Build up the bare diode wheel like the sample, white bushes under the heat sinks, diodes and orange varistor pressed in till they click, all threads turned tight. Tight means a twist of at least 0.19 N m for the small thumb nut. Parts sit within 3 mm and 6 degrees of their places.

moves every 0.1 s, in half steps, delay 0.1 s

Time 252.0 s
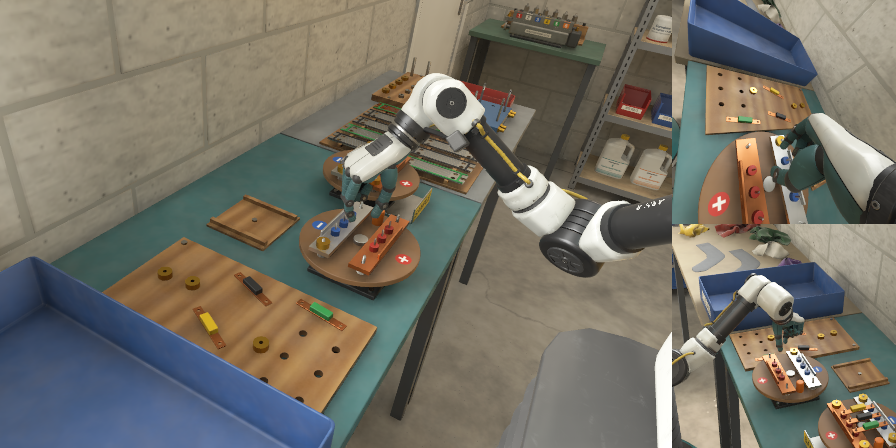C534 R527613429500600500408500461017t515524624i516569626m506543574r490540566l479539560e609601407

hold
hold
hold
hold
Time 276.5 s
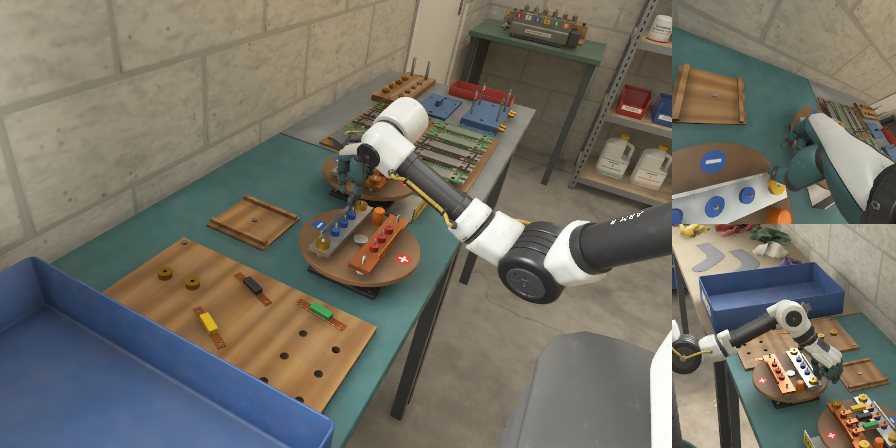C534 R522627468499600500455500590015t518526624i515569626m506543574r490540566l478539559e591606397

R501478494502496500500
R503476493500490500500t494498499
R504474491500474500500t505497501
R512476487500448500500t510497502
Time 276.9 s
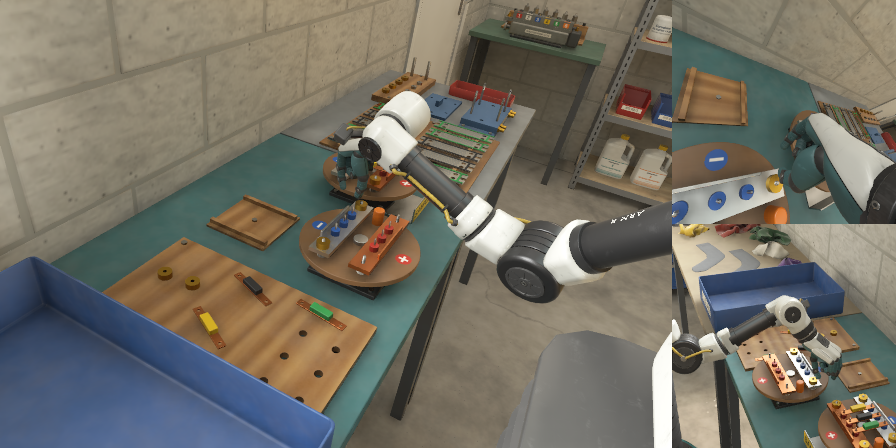C534 R522624467500600500451500587013t504528622i515569626m506543574r490540566l478539559e590606397

R521482483500426500500t510498502
R525488483500418500500
R525496483500416500500
R523504481500416502500
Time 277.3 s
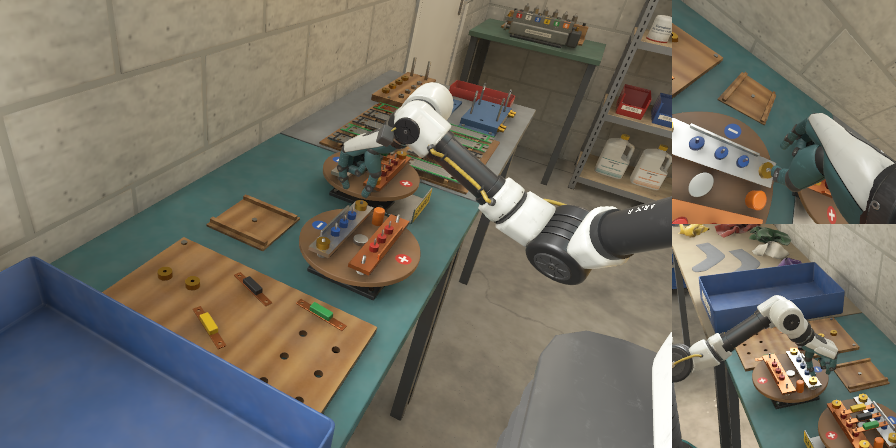C534 R526621465500600501414500551016t514525625i515569626m506543574r490540566l478539559e604602405

R519512482499424504500
R512520487499450504500
R507522493498474502500
R503518495
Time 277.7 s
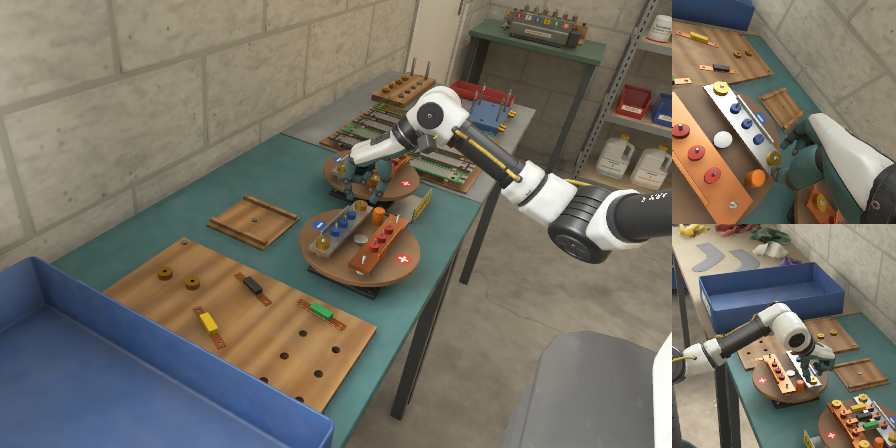C534 R529625462498600500400498509016t515525625i515569626m506543574r490540566l478539560e613596411

R502508498
hold
hold
hold
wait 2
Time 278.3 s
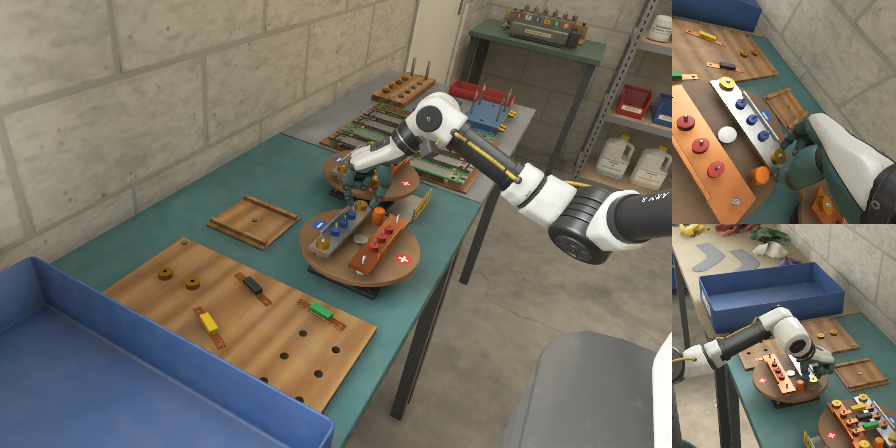C534 R529627462498600500400498507016t515525625i515569626m506543574r490540566l478539560e613596411

R499496496
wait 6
R499496496500478500500
R499496496500460500500
R499496496500468502500
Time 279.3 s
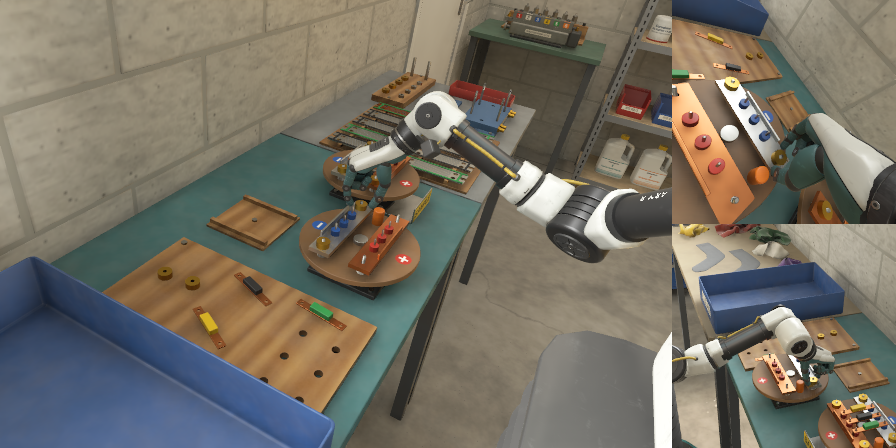C534 R529627461498600500400498497016t515525625i515569626m506543574r490540566l478539560e612596412

hold
R502496498500498500500
hold
hold
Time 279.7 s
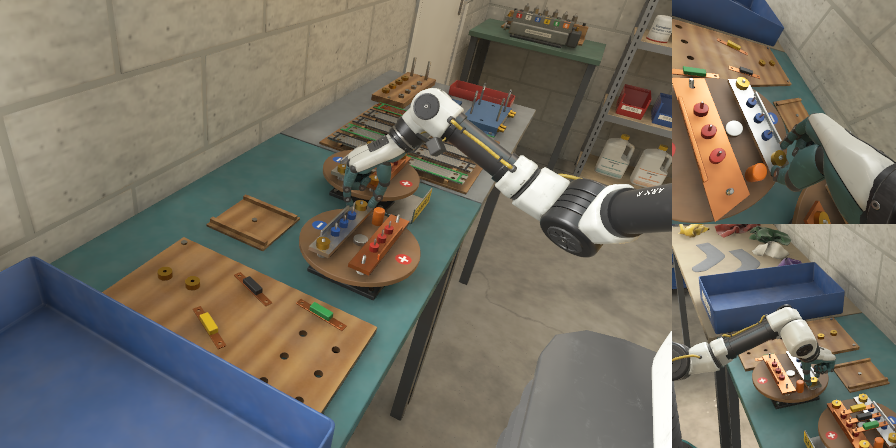C534 R529627462498600500401498487016t515525625i515569626m506543574r490540566l478539560e610594413

Rt500506500i500494500
hold
Rt500506500i500494500
Rt500500499i500493500
Rt501507498i501493498
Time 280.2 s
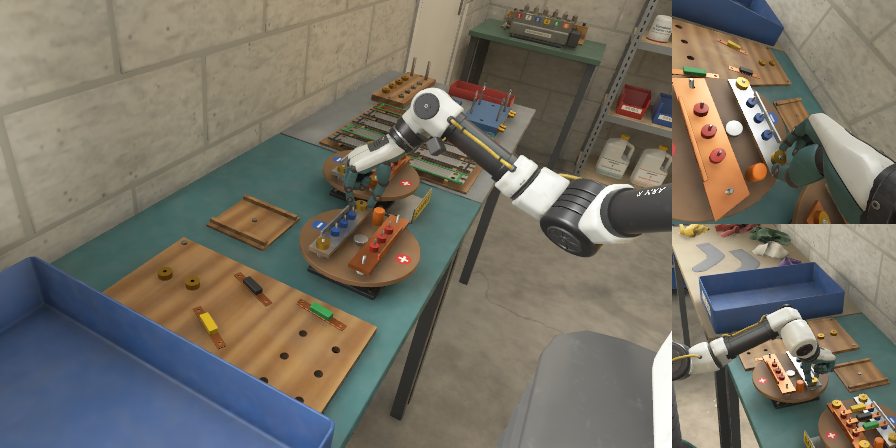C534 R529627462498600500401498487010t515529625i515565626m506543574r490540566l478539560e610594413

R502498498t502518494i503483494m500500498r500501498l501501498
Rt503529490i505475489m500500497r500500497
Rt504531488i505472487m500500497r500500497l501501497
Rt503530488i500471486m500500497r500500497
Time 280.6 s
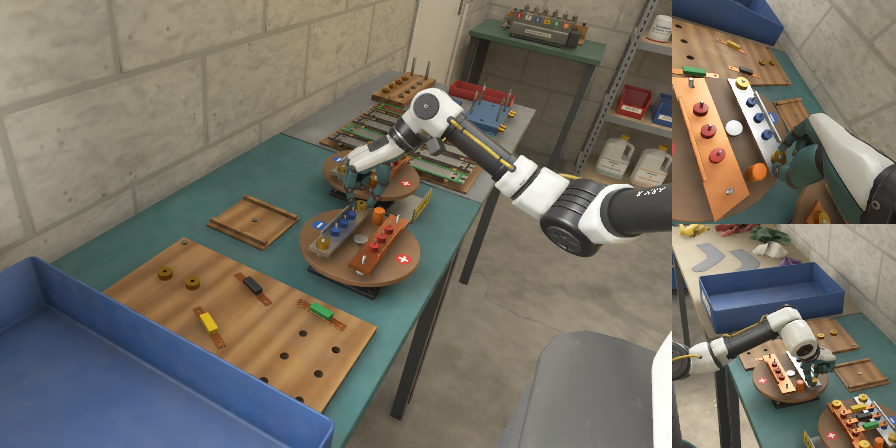C534 R529627462498600500401498487007t515530624i521562626m506543573r490540564l479540558e610594413

R500496492500504500500t507529488m500500497r500500497l500500498
R500496500502510500500t511529488i502472487m500500497r500500497l500500498
R500496502502522500500t513530488i504473488m500500497r500500497l500500498
R500496502502532500500
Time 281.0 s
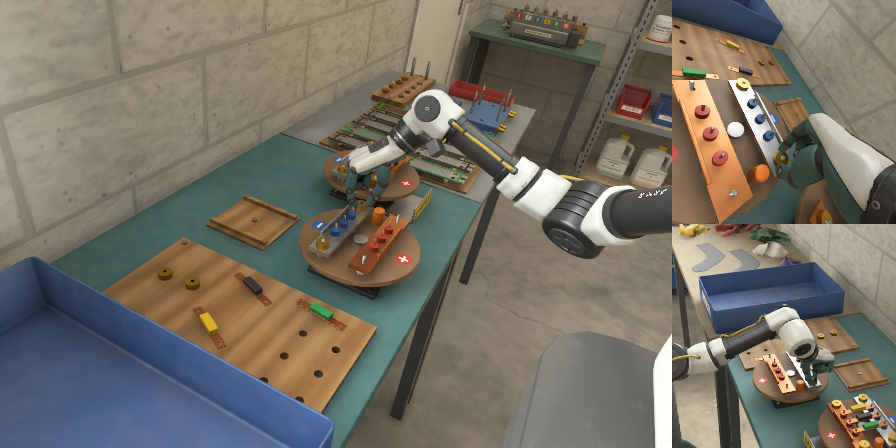C534 R529627461498600499401498490006t509531624i516561625m506543569r490540561l479540555e610595412

R500496502500538500500t513530488m500500497r500501497l500501498
R500496500500540500500
R500496500502540502500t513530488m500500497l500501498
R500496500502540500500
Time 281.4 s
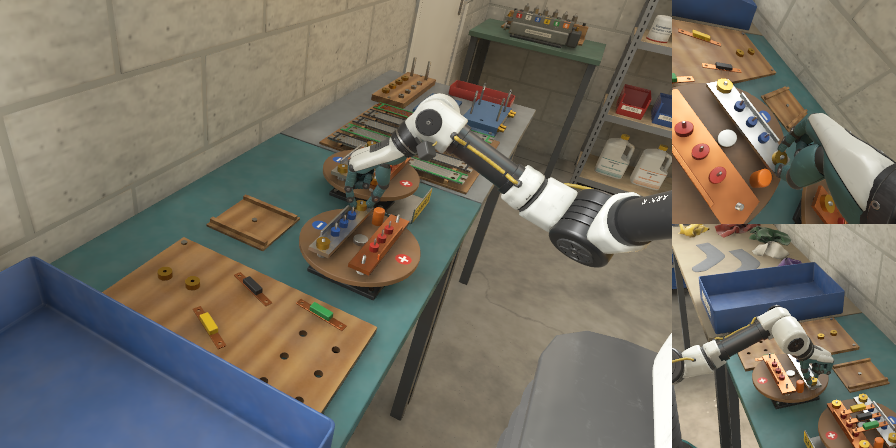C534 R529627461498600500401498514006t510531624i518562625m506543565r490541557l478541553e614598410

R502496500500540500500t514530487m500501498r500501499l500501499
R502496500500538500500
R502496500502530500500
R502496500502520500500t515530487i502472487m500501500r499501499
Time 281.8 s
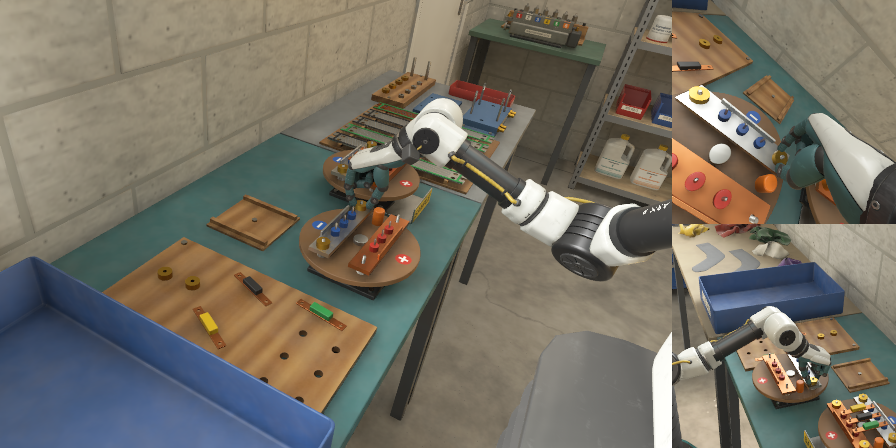C534 R529627461498600500409498540006t510531624i518562626m506544563r490542556l478542551e614602406

R502496500502516500500
R502496500500514500500t517530487
R502496500500514500500
R502496498500496500500
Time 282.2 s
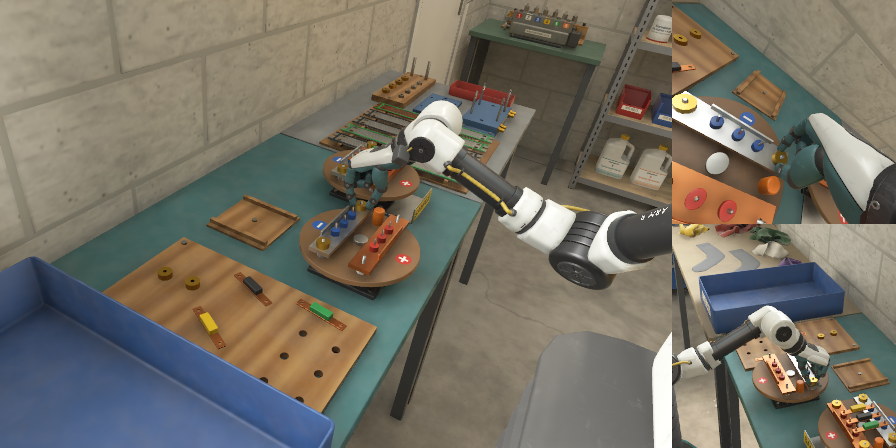C534 R529627461498600501414498551007t510531624i519562626m506545563r489542556l478542551e613604404

hold
Rt518531487r500501500
hold
hold
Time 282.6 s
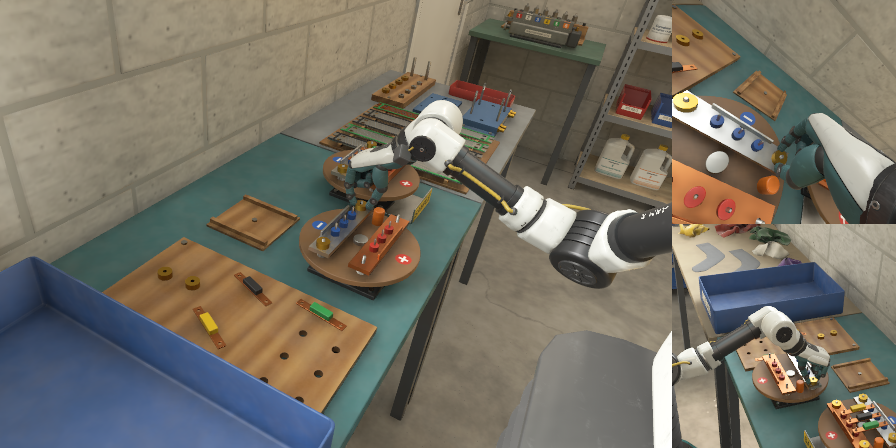C534 R529627461498600501413498549007t512531624i519562626m506545563r490543556l478542551e613603405

Rt512519494i501481493
R501494496t502503499i500497499
R501490496t500498500i500502500
R499486496t500496500i499503500
R497478496502502498500t501492500i499507500m500499502r500499501l500499501
R492470491499500494500t503492500i498508499m500499505r500498504l500500503
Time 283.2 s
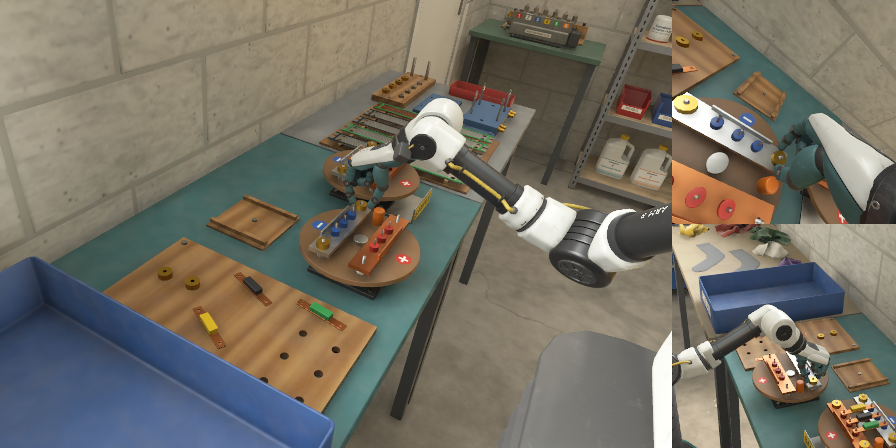C534 R529626461498600501413498549012t511528624i519565626m506545563r490543556l478542551e613603405

R466466474499494496500t503496500i498504499m500498507l500499504
R438466456500488498500i498501500m500499507r500499507l501498506
R416474442500484500500m500500506r500499505l501498504
R409482437500484500500i499500500r500499505l501500502
